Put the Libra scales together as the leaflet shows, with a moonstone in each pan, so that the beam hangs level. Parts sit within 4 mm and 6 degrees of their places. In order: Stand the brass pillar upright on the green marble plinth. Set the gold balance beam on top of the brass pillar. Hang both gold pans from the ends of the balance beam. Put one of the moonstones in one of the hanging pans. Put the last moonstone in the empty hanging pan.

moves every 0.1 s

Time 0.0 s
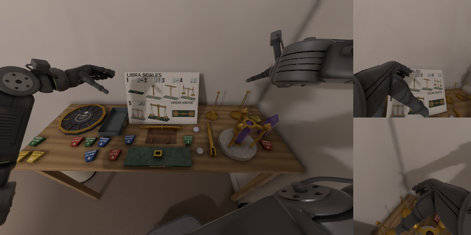C544 R576544347484565574597498523081t513490603i518589604m503590605r489590602l476588586e610503255 L442548350582555519507523403081t513510603i518411604m503411605r489410602l476412586e393578263 E482544

R500499499 L500499499
R500497499 L500497499
R500491499e500492501 L500492499e500492500
R500483498e500483501 L500484498e500484500
R500474498e500475501 L500474498e500476500
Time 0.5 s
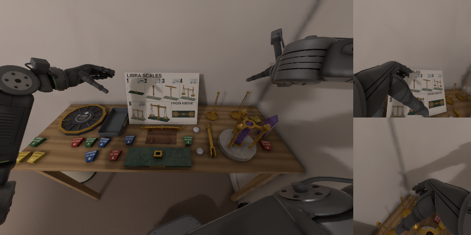C544 R576544347484565574597498523081t513490603i518589604m503590605r489590602l476588586e610503255 L442548350582555518507522403081t513510603i518411604m503411605r489410602l476412586e393578263 E482544

R500468498e499471500 L500467498e501470502
R500466499e499471500 L500466499e501469502
R500469499e499472501 L500469499e501471502
R500470499e500472501 L500470499e500472501
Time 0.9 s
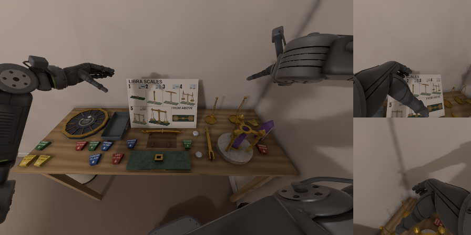C544 R576543347484565574597498523081t513490603i518589604m503590605r489590602l476588586e609503255 L442547350582555518507522403081t513510603i518411604m503411605r489410602l476412586e393577264 E482544

R500471499e500472501 L500471499e500472501
R500472498e500472502 L500472498e500473500
R500472498e500472502 L500472498e500473500
R500473498e500472502 L500472498e500473500
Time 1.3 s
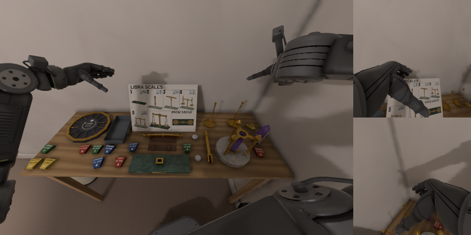C544 R576543347484565574597498523081t513490603i518589604m503590605r489590602l476588586e610503255 L442547350582555518507522403081t513510603i518411604m503411605r489410602l476412586e393578264 E482544

R500476499e500472503 L500475499e500474499
R500483499e500477504 L500482499e500480498
L500491499
hold
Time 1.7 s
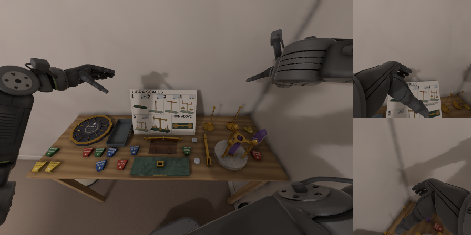C544 R576544347484565574597498523081t513490603i518589604m503590605r489590602l476588586e610503255 L442548350582555519507523403081t513510603i518411604m503411605r489410602l476412586e393578263 E482544

hold
hold
hold
R502500500500500502500
R507503503500500504500e510513503
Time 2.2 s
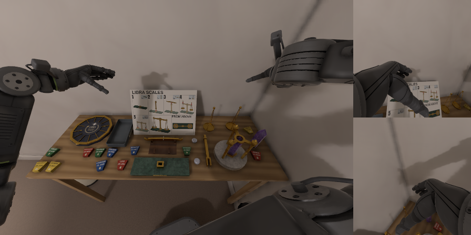C544 R576545348483565574597499523081t513490603i518589604m503590605r489590602l476588586e610503255 L442549350582555518507522403081t513510603i518411604m503411605r489410602l476412586e393578263 E482544

R512509508500501508500e518525506
R517516513500500511500e524538510
R517525519499499515500e528550515
R512534525499497517500e528562522
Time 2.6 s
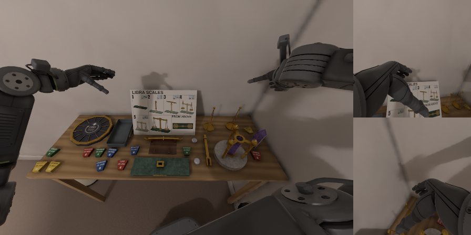C544 R581551353475563574597512523081t513490603i518589604m503590605r489590602l476588586e617514257 L442549350582555518507522403081t513510603i518411604m503411605r489410602l476412586e393578263 E482544

R502544531497495517500e525573533
R485552538496491517500e516578545
R464557543495487515500e505579557
R440558546496482511500
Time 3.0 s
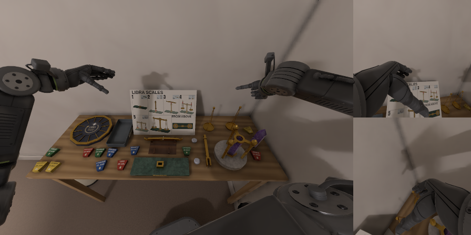C544 R575567365455559567589531532081t513490603i518589604m503590605r489590602l476588586e623538269 L442548350581555518507522403081t513510603i518411604m503411605r489410602l476412586e393578263 E482544

R416553545497477507500e475569575 Le500500500
R397545540499473502500e462557578
R382533533501470497500e448540580
R374521523504469491500e439522577
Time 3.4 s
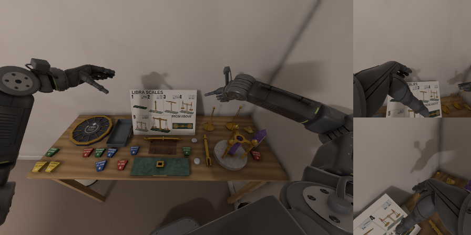C544 R543582378436559550575534556081t513490603i518589604m503590605r489590602l476588586e614558294 L442548350581555518507522403081t513510603i518411604m503411605r489410602l476412586e392578263 E482544

R375511514507469487500e433509570
R383503505510471485500e432496560
R397498498512474484500e437487548
R414494494513477484500e443485537
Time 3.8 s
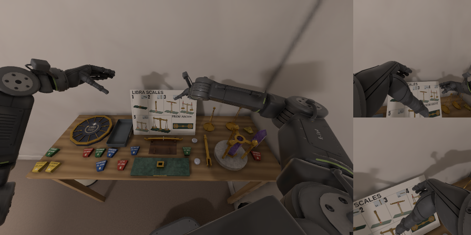C544 R506584381434566535558516580081t513490603i518589604m503590605r489590602l476588586e593559315 L442549350582555518507522403081t513510603i518411604m503411605r489410602l476412586e393578262 E482544

R433493493512482486500e452484527
R452494494509487489500e464487518
R470495495506492493500e476491511
Re486494506
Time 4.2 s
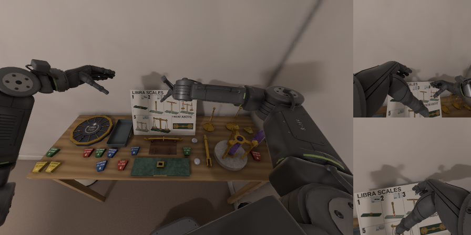C544 R490583379437571532546501589081t513490603i518589604m503590605r489590602l476588586e580554322 L442549350582555518507523403081t513510603i518411604m503411605r489410602l476412586e393578262 E482544

hold
hold
R500499499
hold
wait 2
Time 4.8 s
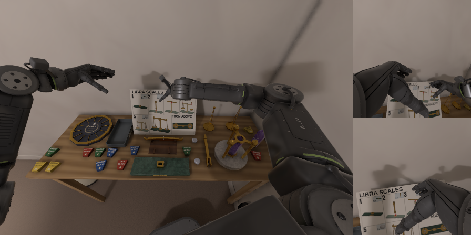C544 R489582379437571532546500589081t513490603i518589604m503590605r489590602l476588586e579553323 L442548350582555518507522403081t513510603i518411604m503411605r489410602l476412586e393578263 E482544

hold
R501499497
hold
hold
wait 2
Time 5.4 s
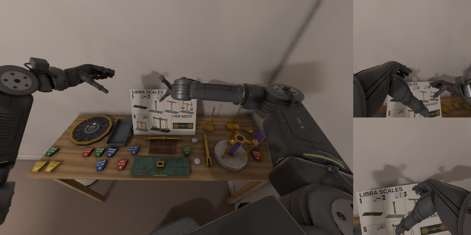C544 R489582379437571532546500589081t513490603i518589604m503590605r489590602l476588586e579553323 L442548350582555518507522403081t513510603i518411604m503411605r489410602l476412586e393578263 E482544

R500499499 B499498495
B498493482
B496486464
B494479449
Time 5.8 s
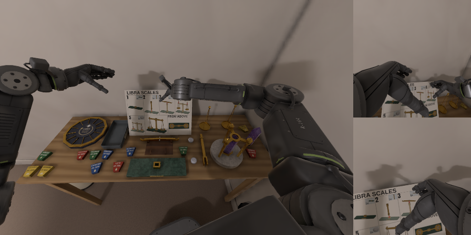C544 R490582379438571532546500589081t513490603i518589604m503590605r489590602l476588586e581553323 L442548350582554519507523403081t513510603i518411604m503411605r489410602l476412586e395578263 E482544

B492475439
B491473435
B491474436
B492477443
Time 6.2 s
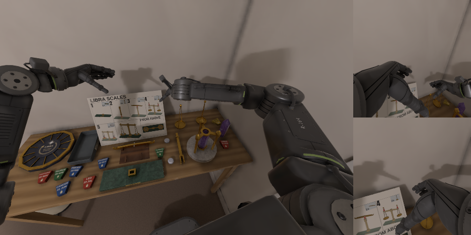C544 R489582378437571532546501589081t513490603i518589604m503590605r489590602l476588586e578553322 L442548349581555518507522403081t513510603i518411604m503411605r489410602l476412586e392578262 E482544

B494483455
B496489471
B499496488
hold
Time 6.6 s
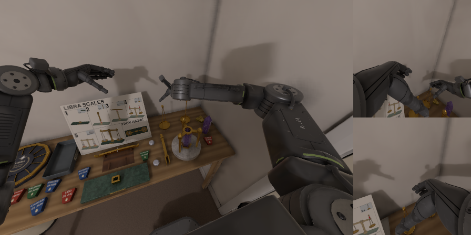C544 R489582379437571532546501589081t513490603i518589604m503590605r489590602l476588586e577553323 L441548350581555518507522403081t513510603i518411604m503411605r489410602l476412586e391578263 E482544

hold
hold
hold
hold
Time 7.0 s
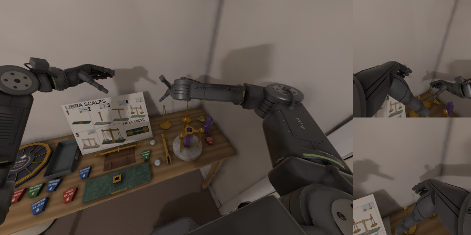C544 R489582379437571532546500589081t513490603i518589604m503590605r489590602l476588586e579553323 L442548350582555518507522403081t513510603i518411604m503411605r489410602l476412586e393578263 E482544

hold
hold
hold
hold
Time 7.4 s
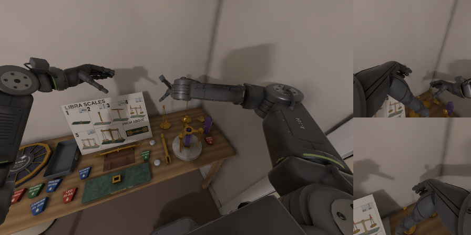C544 R489582379437571532546500589081t513490603i518589604m503590605r489590602l476588586e579553323 L442548350582555518507522403081t513510603i518411604m503411605r489410602l476412586e393578263 E482544

hold
hold
E510504
E536515
E567529
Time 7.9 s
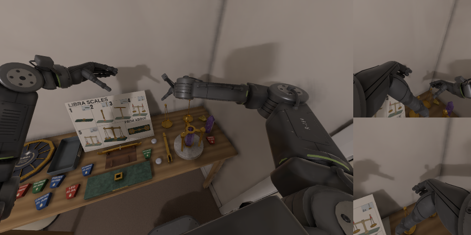C545 R496582379439571535550500587081t513490603i518589604m503590605r489590602l476588586e583552319 L447548352582555515503522403081t513510603i518411604m503411605r489410602l476412586e394578268 E484545

E589538
E592539
E571530
hold
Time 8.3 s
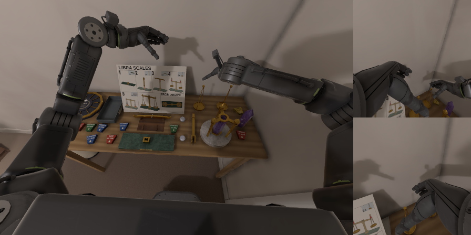C554 R549579374455571554577500564081t513490603i518589604m503590605r489590602l476588586e609550287 L493545366582555485468522408081t513510603i518411604m503411605r489410602l476412586e414575306 E505554

hold
hold
hold
hold
hold
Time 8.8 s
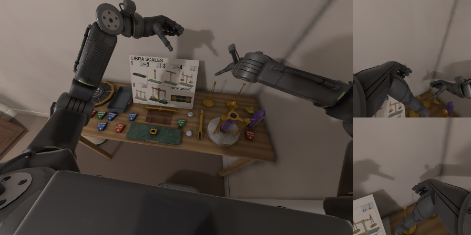C555 R557579371459571557581500559081t513490603i518589604m503590605r489590602l476588586e612549281 L502544367581555480462522410081t513510603i518411604m503411605r489410602l476412586e419575311 E508556

hold
Rm500499500
Ri498500500m500487500r500493501l500499501
Ri497500500m500460488r500468497l501483506
Ri496500500m501453471r501447475l505456499
Ri497500500m502464460r502455458l506447476
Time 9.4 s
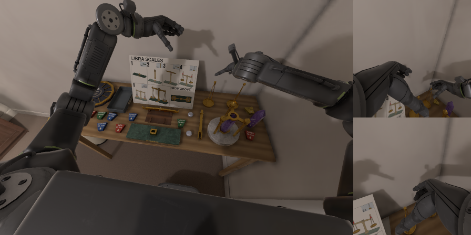C555 R557579371459571557581500559068t513490603i515589604m503552594r490557598l478568592e612549281 L502544367581555480462522410081t513510603i518411604m503411605r489410602l476412586e419575311 E508556

Rm502485469r502477462l504465460
Ri499500500r501495479
Rl500500485
Rr500500495l501500496
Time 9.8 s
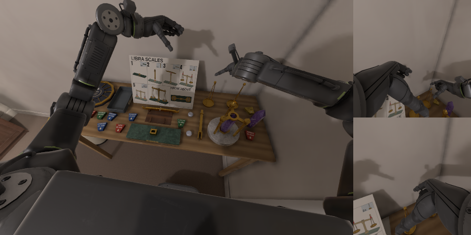C555 R557579371459571557581500559061t513489603i513589604m505537563r492533559l482533552e612549281 L502544367581555480462522410081t513510603i518411604m503411605r489410602l476412586e419575311 E508556

Rl500500498 L501503498501501501500t500499500i500501500m500501500r500501500
Rr500500498 L504509497503504502500
Rr500500499 L509519495505507504500t500496501i500502501m500502500r500503500l500502501
L513530492508511507500t500499501m500502500
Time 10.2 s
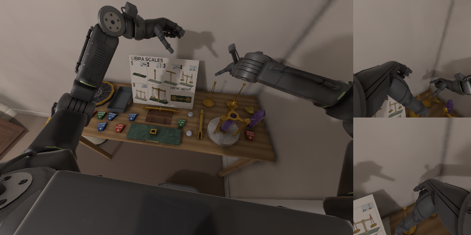C555 R557579371459571557581500559061t513489603i513589604m505537563r492533556l482533551e612549281 L503547366579557478459524412081t513509604i518412604m503412605r489411602l476413586e420576311 E508556

L517539490510515509500t500497501i500503501m500501500r500504500l500503502
L519544489512517510500m500503500
L521547489512518510500t500496500i500504500m500505500r500504500
L521548489513518511500t500490502i500505501m500503500l500502501
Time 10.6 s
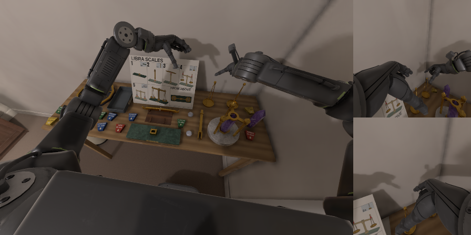C555 R557579371459571557581500559061t513489603i513589604m505537563r492533556l482533551e612549281 L508561363569568473442529424078t513506604i518416606m503415605r490416602l476415588e423580311 E508556

L521548488513518511500t500501500i500501500m500502500
L521549488513518511500t499500500i500502500m500503500r500503500l500503501
L521548488513518511500t500501499i500503499m500505500r500504500l500502501
L521548488513518511500m500505500
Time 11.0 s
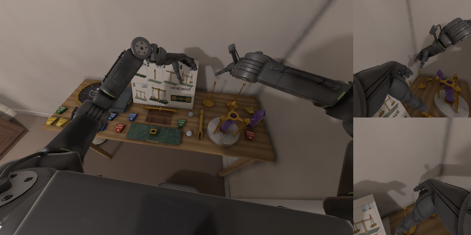C555 R557579371459571557581500559061t513489603i513589604m505537563r492533556l482533551e612549281 L515578360554579471424530442071t512503605i518420606m503419605r490419602l477418589e428584311 E508556

L521548488513518511500t500498499i500504499m500505500r500504500l500504502
L521549488513518511500t500496500i500503500l500502501
L521548487513518511500t500495500i500504500m500504500r500505500l500504501
L521548487513518511500t500495500m500503500r500503500l500504501
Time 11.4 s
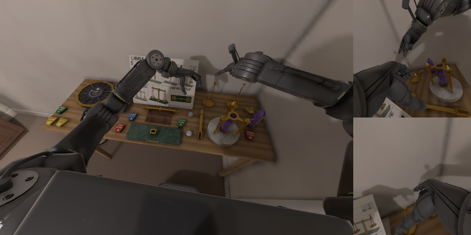C555 R557579371459571557581500559061t513489603i513589604m505537563r492533556l482533551e612549281 L521594356537589474411527464062t513499605i518424605m504424605r490424602l477421590e435587311 E508556

L521548487513518511500t500496500i500504500m500504500r500504500
L521549487513518511500t500496500m500503500r500503500l500503501
L520549487513517511500t500496500i500504500m500505500r500504500l500504501
L520549487513517511500t500496500m500503500r500503500
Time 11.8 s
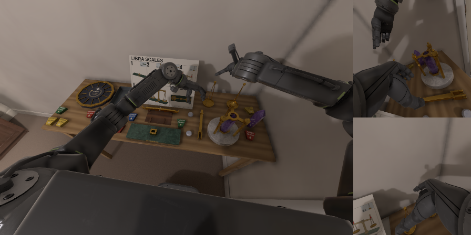C555 R557579371459571557581500559061t513489603i513589604m505537563r492533556l482533551e612549281 L528611353521596481403519487053t513494605i517429605m504429605r490428602l477426592e442589311 E508556

L521548487513518511500t500496500i500504500m500504500r500504500l500505500
L521548487513518511500t500496500i500503500m500503500e526497503
L521549487512517510500t500496500i500505500m500504500r500504500l500504500e526495504
L520549488511515509500t500496500
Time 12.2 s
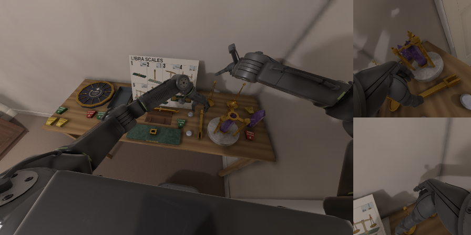C555 R557579371459571557581500559061t513489603i513589604m505537563r492533556l482533551e611549281 L535627349507599493401507508044t513490605i517433605m504433605r490432602l477432592e450589311 E508556

L517545490509512507500t501488499i500506500m500503500r500503500l500502500
L514536493t500499500i500501500
L509524495t500491499i500505500m500504500
L505513497501501501500t499503500i500499500m500501500
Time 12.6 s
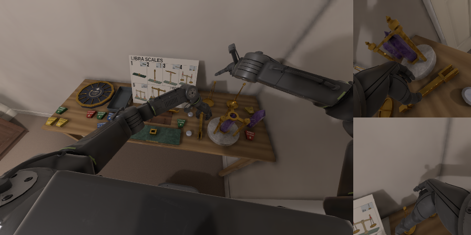C555 R557579371458571557581500559061t513489603i513589604m505537563r492533556l482533551e611549281 L539640347500600500402500519034t513483604i517437605m504436605r490435602l477434592e458590310 E508556

L501506498
hold
Lm500499500
hold
hold
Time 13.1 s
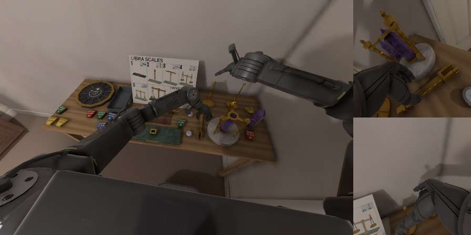C555 R557579371458571557581500559061t513489603i513589604m505537563r492533556l482533551e611549281 L540642347500600500402500519037t512485604i517436605m504436605r490435602l477434592e459591310 E508556

hold
hold
L498498498
hold
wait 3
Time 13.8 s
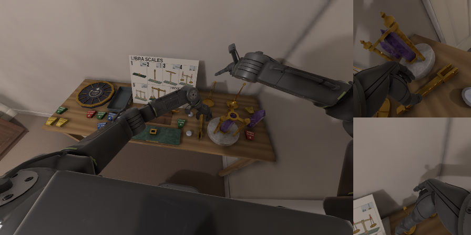C555 R557579371458571557581500559061t513489603i513589604m505537563r492533556l482533551e611549281 L540642346500600500402500519037t512485604i517436605m504436605r490435602l477434592e458591310 E508556

L499506499t500498500m500501500r500503500l500502500
L499514500t501492499i500504500m500502500r500505500l500505500
L499522500t500496500m500504500
L498526500t500495500i500503500m500502500r500503500
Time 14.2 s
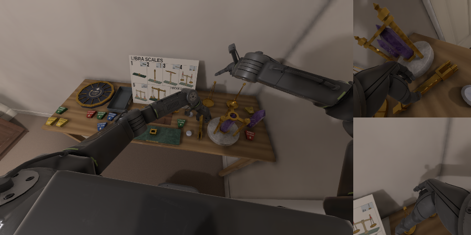C555 R557579371458571557581500559061t513489603i513589604m505537563r492533556l482533551e611549281 L540647347500600500402500519029t513480604i517440605m504439605r490440602l477438592e460592309 E508556

L498525500t500501501m500502500
L498521499t500497500i500502500l500501500
L499513499t501489497i500507499m500504499
L499507499t500497500i500501500m500501500
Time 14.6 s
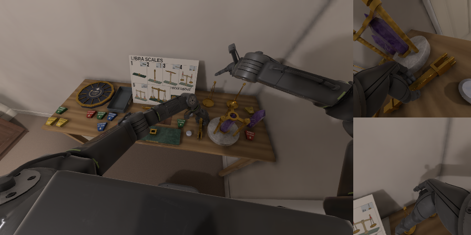C555 R557579371458571557581500559061t513489603i513589604m505537563r492533556l482533551e611549281 L540653347500600500402500519019t513474603i517444605m504441605r490441602l477439592e462594307 E508556

L499502499501500499500t500503500m500501500
Li500500501m500502501r500503500l500503500
Li500503500m500505500r500505500l500505500
L499499499500500500500t500502501i500505500r500505500l500505500
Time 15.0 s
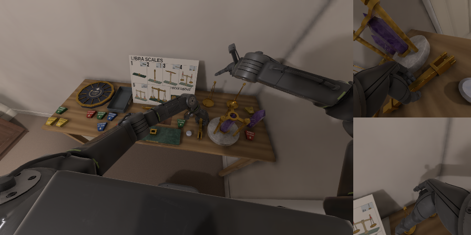C555 R557579371458571557581500559061t513489603i513589604m505537563r492533556l482533551e611549281 L540654347500600500402500519022t513479604i517444605m504444605r490444602l477443592e462594307 E508556

Li500505500m500506500r500505500l500505500
Li500504500m500505500r500505500l500505500
Li500505500m500505500r500505500l500505500
Li500505500m500501500r500505500l500506500
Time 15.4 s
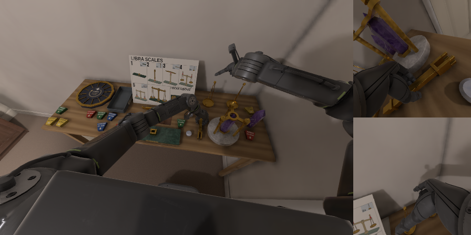C555 R557579371458571557581500559061t513489603i513589604m505537563r492533556l482533551e611549281 L540654347500600500402500519019t513481605i517449606m504449606r490449602l477449592e463594307 E508556

Li500505500r499500500l500506500
Lt500494499i500501499m500501499r500501500
Lt501487497i500504498m500503499r500502499
Lt502480494i500508496m500505498
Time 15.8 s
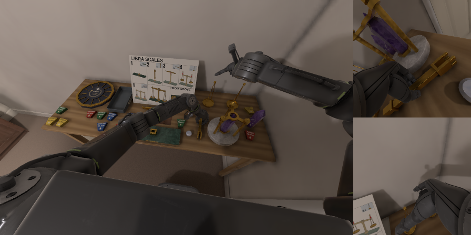C555 R557579371458571557581500559061t513489603i513589604m505537563r492533556l482533551e611549281 L540654347500600500402500519013t513476604i518451605m504451605r489451602l476453592e463594307 E508556

Lt502478492i499511495m500506497r500503499l501502499
Lt502480493
Lt502480493i499511496m500506498
Lr501503499
